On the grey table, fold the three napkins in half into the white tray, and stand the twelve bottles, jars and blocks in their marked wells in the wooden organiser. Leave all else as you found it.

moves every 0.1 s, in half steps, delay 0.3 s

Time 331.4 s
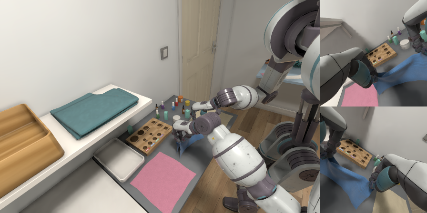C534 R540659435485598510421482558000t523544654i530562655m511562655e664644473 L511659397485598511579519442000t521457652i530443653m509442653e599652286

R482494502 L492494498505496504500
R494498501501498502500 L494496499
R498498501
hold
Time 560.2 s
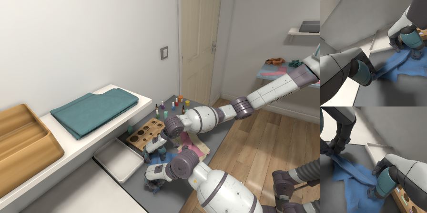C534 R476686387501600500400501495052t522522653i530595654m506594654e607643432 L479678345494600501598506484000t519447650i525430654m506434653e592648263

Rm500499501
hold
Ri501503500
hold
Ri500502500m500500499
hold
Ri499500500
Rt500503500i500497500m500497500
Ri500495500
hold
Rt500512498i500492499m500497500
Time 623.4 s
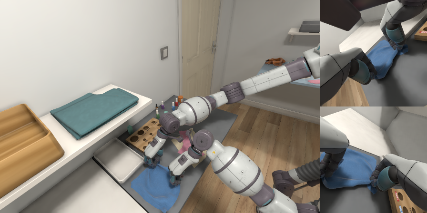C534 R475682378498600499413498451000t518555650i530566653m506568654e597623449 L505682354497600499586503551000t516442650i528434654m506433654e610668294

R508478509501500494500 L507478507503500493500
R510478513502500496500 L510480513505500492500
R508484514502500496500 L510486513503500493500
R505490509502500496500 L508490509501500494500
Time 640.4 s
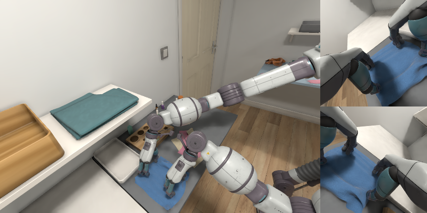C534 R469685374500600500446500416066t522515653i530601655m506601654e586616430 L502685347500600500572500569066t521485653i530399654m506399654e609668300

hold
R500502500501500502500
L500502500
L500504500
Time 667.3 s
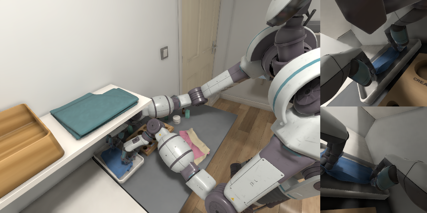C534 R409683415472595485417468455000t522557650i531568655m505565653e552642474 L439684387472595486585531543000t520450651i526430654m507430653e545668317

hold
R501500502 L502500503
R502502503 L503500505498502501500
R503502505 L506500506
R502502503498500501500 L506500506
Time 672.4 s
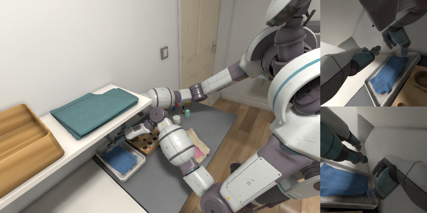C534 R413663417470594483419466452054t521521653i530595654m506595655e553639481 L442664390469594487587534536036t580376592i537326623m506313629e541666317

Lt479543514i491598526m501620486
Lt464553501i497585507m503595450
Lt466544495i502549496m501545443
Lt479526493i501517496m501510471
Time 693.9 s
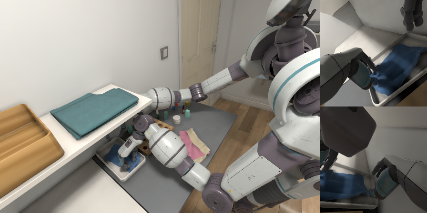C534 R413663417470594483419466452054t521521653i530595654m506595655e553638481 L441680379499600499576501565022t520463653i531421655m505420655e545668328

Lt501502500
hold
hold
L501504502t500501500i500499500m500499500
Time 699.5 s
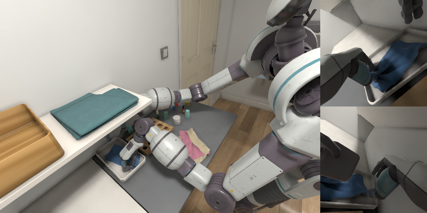C534 R413663417470594483419466452054t521521653i530595654m506595655e554638481 L442685380500600500576500565000t522448651i530429654m506431653e547669328

Lt504470485i499523490
Lm500508496
hold
Li499524490
hold
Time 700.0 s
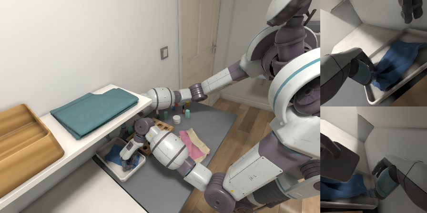C534 R413663417470594483419466452054t521521653i530595654m506595655e553638481 L442685380500600500576500565000t522447651i530429654m507433652e547669328

Lt503470485
hold
hold
L500494500498500501500
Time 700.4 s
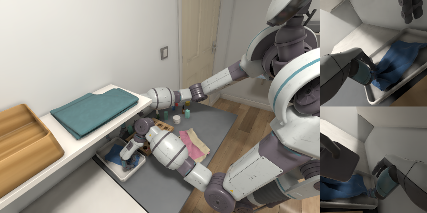C534 R413663417470594483419466452054t521521653i530595654m506595655e554638481 L442685380500600500576500565000t524446651i535430654m506435651e547669328

L500486500497502502500
L500476500494504506500t502470485m500506498
L501472497493504507500
L501468497492506510500
L502468499493508511500m501506497
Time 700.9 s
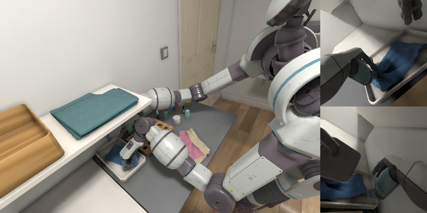C534 R413663417470594483419466452054t521521653i530595654m506595655e553638481 L442683380498600499577502564000t524446651i535430654m506435651e546669328

L502470499491508512500t502470485
L502472496490506514500
L502472496490506514500
L504472495490508514500e497496472
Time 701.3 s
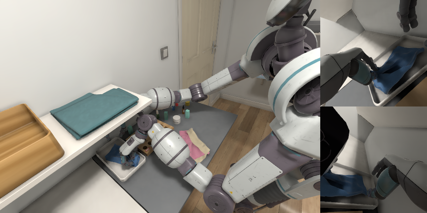C534 R413663417470594483419466452054t521521653i530595654m506595655e553638481 L442676379490599493579512560000t524446651i535430654m506436652e546668325

L503474493491508515500e496496467
L503476493492508514500
L506480494491508512500
L504482495492506510500
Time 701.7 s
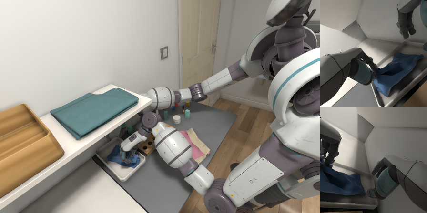C534 R413663417470594483419466452054t521521653i530595654m506595655e553638481 L442670378480597486580525555000t524446651i535430654m506436652e545667319

L504488495494504509500
L502492496497504507500
L501496497498502504500
hold
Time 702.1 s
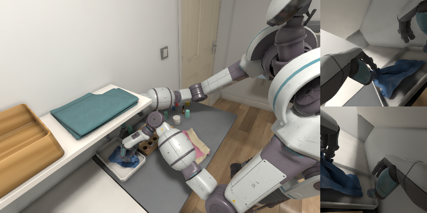C534 R413663417470594483419466452054t521521653i530595654m506595655e554638481 L442665377471594482580535549000t524446651i535430654m506436652e545667315

hold
hold
L501492497499502503500
L500484496495502508500
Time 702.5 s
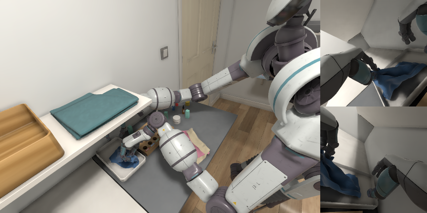C534 R413663417470594483419466452054t521521653i530595654m506595655e554638481 L442665376468593481580537548000t524446651i535430654m506436652e545667313

L499472491493504511500
L497466488493506516500
L496462486492506517500e490490464
L497462488492506517500
L495460489492506517500i494524489
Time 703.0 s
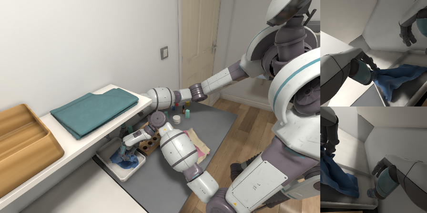C534 R413663417470594483419466452054t521521653i530595654m506595655e554638481 L442660375462590478578544544000t524446651i535430654m506436652e545667310

L497462488492506517500
L497462488490506518500
L497464488492506517500
L496472490494504513500
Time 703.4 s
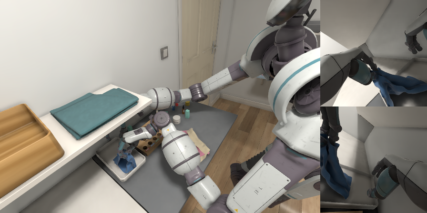C534 R413663417470594483419466452054t521521653i530595654m506595655e554638481 L440651372450583475574556538000t524446651i535430654m506436652e543665303

L497482492496504509500e492492479
Le493494485
L499498498498500501500
hold
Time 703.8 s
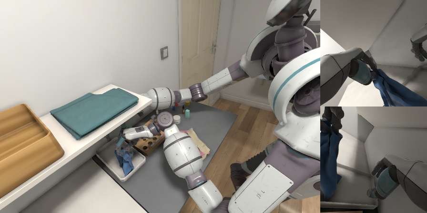C534 R413663417470594483419466452054t521521653i530595654m506595655e553638481 L439644370441576473569565532000t524446651i534430655m506436652e542663298

hold
hold
B498500500
B490500500
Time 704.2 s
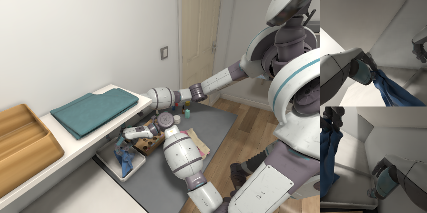C534 R413663417470594483419466452054t521521653i530595654m506595655e553639481 L439644370440575472568567531000t524446651i534430655m506436652e541663297

B477500500
B464500500
B453500499
B444500499
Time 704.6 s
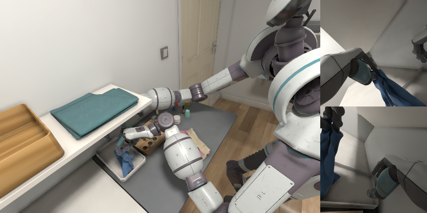C534 R415664416471594483419466452054t521521653i530595654m506595655e557638480 L441645369440575472568566531000t524446651i534430655m506436652e545663296

B438500499
B435500499
B434500499
B436500500
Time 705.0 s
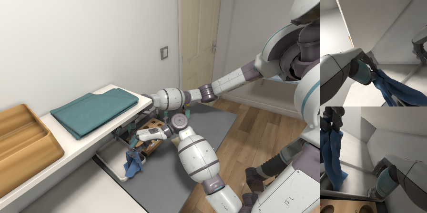C534 R435663411471594483419466452054t521521653i530595654m506595655e579639474 L461644364440575472568566531000t524446651i534430655m506436652e567663290

B440500500
B447500499
L497502502500500500500 B456500499
B467500500
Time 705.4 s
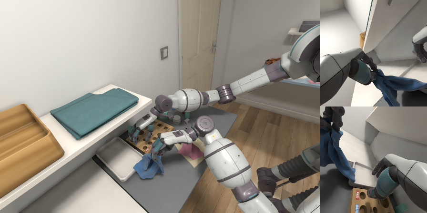C534 R462663404470594483419466452054t521521653i530595654m506595655e606639467 L488643356439575472568567531000t524446651i534430655m506436652e593663283

B479500500
B491500500
hold
L494506501
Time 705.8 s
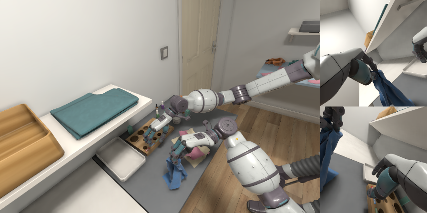C534 R480663399470594483419466452054t521521653i530595654m506595655e620639462 L506643352439574472568567531000t524446651i534430655m506436652e607663279

hold
hold
hold
hold
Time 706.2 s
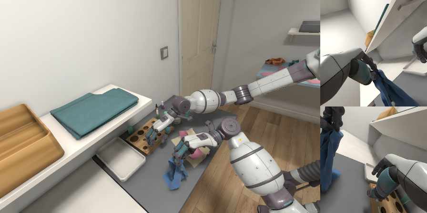C534 R479664399470594483419466453054t521521653i530595654m506595655e620639462 L505644352439575472568567531000t524446651i534430655m506436652e608663279

hold
hold
hold
hold
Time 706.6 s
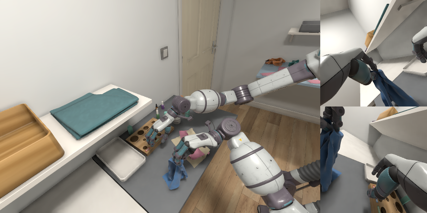C534 R480663399470594483419466452054t521521653i530595654m506595655e621639462 L506644351439574472568567531000t524446651i534430655m506436652e608663279

hold
hold
hold
hold
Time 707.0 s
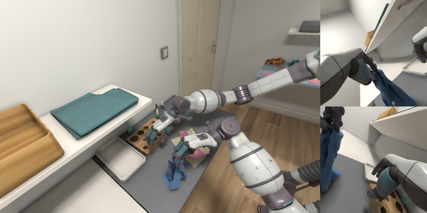C534 R480663399470594483419466452054t521521653i530595654m506595655e621639462 L506644351439574472568567531000t524446651i534430655m506436652e608663279

hold
hold
hold
hold
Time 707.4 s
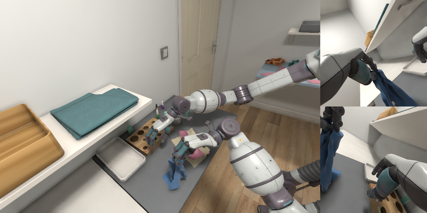C534 R480663399470594483419466452054t521521653i530595654m506595655e621639462 L506644351439574472568567531000t524446651i534430655m506436652e608663279

hold
hold
hold
hold
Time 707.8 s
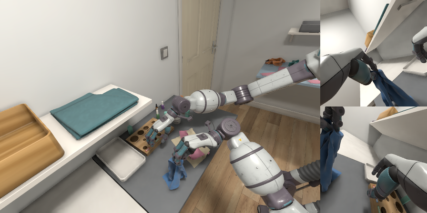C534 R480663399470594483419466452054t521521653i530595654m506595655e621639462 L506644351439574472568567531000t524446651i534430655m506436652e608663279

R502500499502502499500 L495504489501504497500
R502500496501502497500 L489510479503508493500
R503500493501504497500 L484514467504512491500
R504500491502506496500i500501500 L483516461504514488500
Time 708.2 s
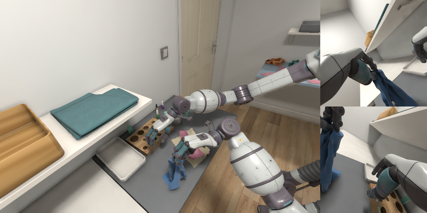C534 R480663399471594484418466453054t521521653i530595654m506595655e621639462 L506644351440575473569566530000t524446651i534430655m506436652e608662278

R507502489503506493500 L482520455503516486500e507480435
R508504486503506493500 L481522453503516486500e506476430
R507504484503506493500 L478522453505518485500e506474430
R509506480503506493500 L479522454507518484500e507472432
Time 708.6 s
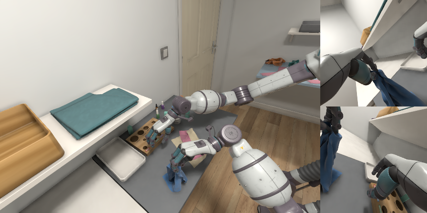C534 R481664397473595486416470455054t521520653i530595654m506595655e620639461 L502648343444580480576560525000t524446651i534430655m506436652e610660267

R508504479504506495500 L480522456505518485500
R510506478503506493500 L483524457505518485500
R509506476502508492500 L483526457502518485500
R508508471504510491500 L482526459502518485500
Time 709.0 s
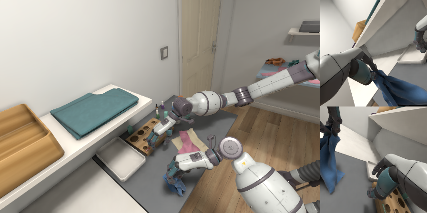C534 R483665394477597489413474459055t521520653i530596654m506595655e619640458 L498653334451587490585550516000t524446651i534430655m506436652e611654253

R508510464505510490500 L481526462502518485500
R509512461505510490500 L482528459502518485500
R509512457505510490500 L483528461499518484500e496454448
R510512456505508490500 L484528463499516484500e494454452
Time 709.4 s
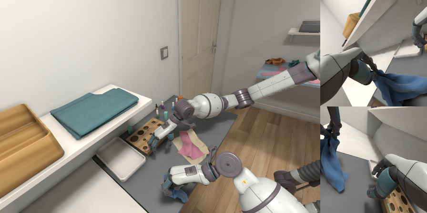C534 R485667388483598493409481464055t521520653i530596654m506595655e617641453 L495659326460592497592540505000t524446651i534430655m506436652e612647241

R509512454504508491500 L486526466500516486500
R510514459504508491500 L488526470502514487500
R507510465503506493500 L491518477502512492500
R504506476502504496500 L492512484502508492500
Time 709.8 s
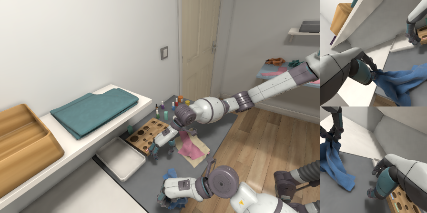C534 R488669379490599497405489470055t521520653i530596654m506595655e614642446 L492665318471596501595529493000t524446651i534430655m506435652e611638232

R503504486 L497508492
hold
hold
R500500500
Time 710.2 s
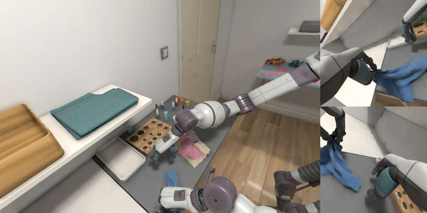C534 R489671373493600498404493473055t521520653i530596654m506595655e613643441 L490668315476597503596524488000t524446651i534430655m506435652e610634228

hold
hold
hold
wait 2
L504488507499500503500
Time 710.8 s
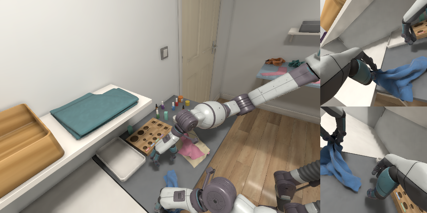C534 R489671373493600498404493473055t521520653i530596654m506595655e613643441 L491668315476597503596524488000t524446651i534430655m506435652e610634228

L510476513500500504500
L517464520501500509500
L523458526502500511500
L528458530500498512500
L529464532500498512500
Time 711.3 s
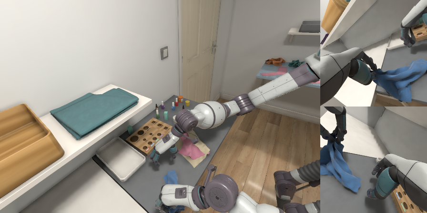C534 R489671373493600498404493473055t521520653i530596654m506595655e613643441 L492664317473596504595528488000t524446651i534430655m506435652e611635228

L532472532502498511500
L533478534502498511500e508516509
L535482535501498509500e507518512
L538488535500498507500
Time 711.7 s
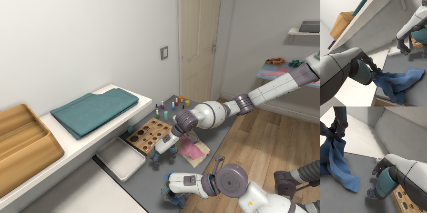C534 R489671373493600498404493473055t521520653i530596654m506595655e613643441 L498656324465593504593536490000t524446651i534430655m506435652e613638230

L541490536500498507500
L543494535500496507500
L536496527
L524500520501498502500
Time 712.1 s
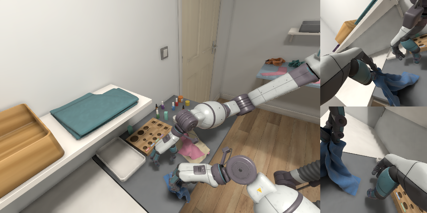C534 R489671373493600498404493473055t521520653i530596654m506595655e613643441 L506653331459591504591541491000t524446651i534430655m506435652e615643233

L511500510501500502500
hold
L500500500
hold
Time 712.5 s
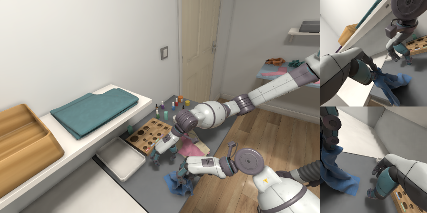C534 R489671373493600498404493473055t521520653i530596654m506595655e613643441 L511652336456590503590544493000t524446651i534430655m506435652e618647237

hold
hold
hold
hold
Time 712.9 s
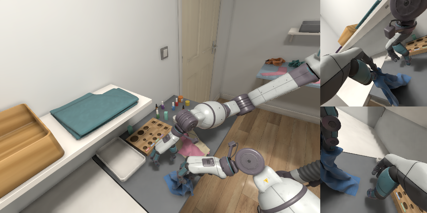C534 R489671373493600498404493473055t521520653i530596654m506595655e613643441 L511652336456590504590544493000t524446651i534430655m506435652e618647237

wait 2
R503500489501502494500 L505508492500502500500
R504502476502504492500 L508518483500504500500
R507504463503504486500 L513528471500506500500e526476458
R510508456506506482500 L515532467500508500500
R514512458505506481500 L516534469500510500500
R519518462505506481500 L515534474502510499500
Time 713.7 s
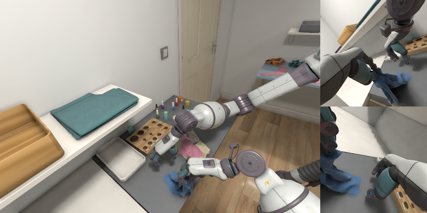C534 R490672370497600499403497474055t521520653i530596654m506595655e610642437 L512654334456590504589544491000t524446651i534430655m506435652e621644232

R522524470504504483500 L512532481502508499500
R524530474504504488500 L510528486500508500500
R522530482502502492500 L508522490
R514520489501502494500 L504512495
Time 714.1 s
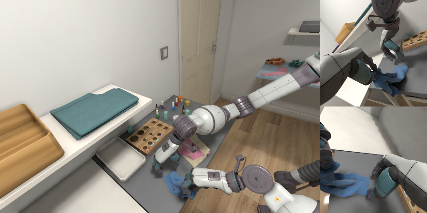C534 R494675362511599502403511479055t521520653i530596654m506595655e606640429 L516661328457590507589544485000t524446651i534430655m506435652e627639223

R507512496 L502504499500502500500
hold
L500500500
hold
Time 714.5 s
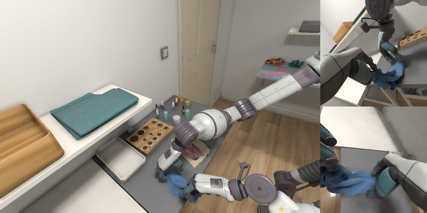C534 R498680358517599503403517481055t521520653i530596654m506595655e607642426 L517665326457590508588544483000t524446651i534430655m506435652e630638221

hold
R501504502
R501508502
R500514500501498497500
R500516500
R500514500
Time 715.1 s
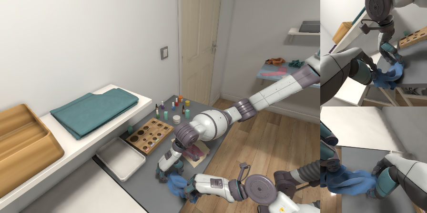C534 R498681358517599503403517481055t521520653i530596654m506595655e607642427 L517665326457590508588544482000t524446651i534430655m506435652e630638221

R500510500
hold
hold
hold
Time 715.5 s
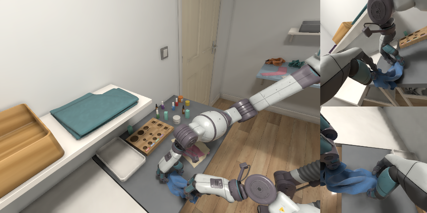C534 R498684358518598504404518480055t521520653i530596654m506595655e607642426 L517666326457590508588544482000t524446651i534430655m506435652e630638221

R500502500
hold
hold
hold
R500502500
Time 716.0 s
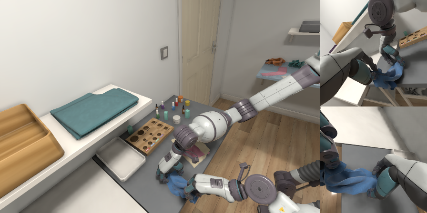C534 R498684359518598504404518480055t521520653i530596654m506595655e607642426 L517665326457590508588544482000t524446651i534430655m506435652e630638221

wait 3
L489502497501500497500
L477504493
L462506488500502496500
L455510483499504494500
Ri500499500 L449508482499504494500e464474494
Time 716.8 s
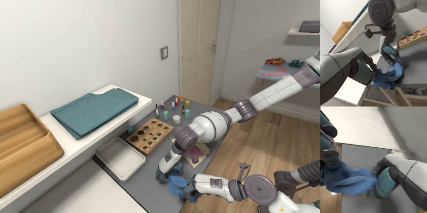C534 R498684359518598504404518480055t521520653i530596654m506595655e608642426 L516666326458590509588543482000t524446651i534430655m506435652e628637221

L451508481499502494500e465476496
L461506486500502496500
Ri499500501 L473504491
L488502496499502498500
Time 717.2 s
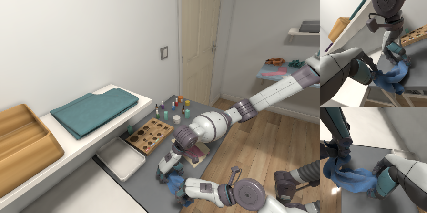C534 R498684358518598504404518480055t521520653i530595654m506595655e608642426 L506668322462592509590539480000t524446651i534430655m506435652e621633221

hold
L500500500500500500500
L501500502
Ri500500499
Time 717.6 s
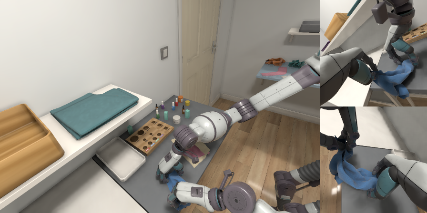C534 R498684358518598504404518480054t521520653i529595655m506595655e608642426 L501668321464593508590537478000t524446651i534430655m506435652e619632221

R496502500
R483502499500498500500
R475500497500496500500
R472500496500494500500i501502500m500501500
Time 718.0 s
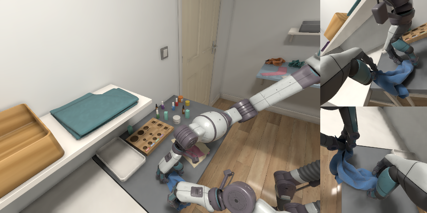C534 R498684358518598504404518480054t521520653i529595655m506595655e607642426 L502668321464593509590537479000t524446651i534430655m506435652e619632221

R472500496500494500500
R471500499500494500500
R470500497500494500500i500502501
R472500496
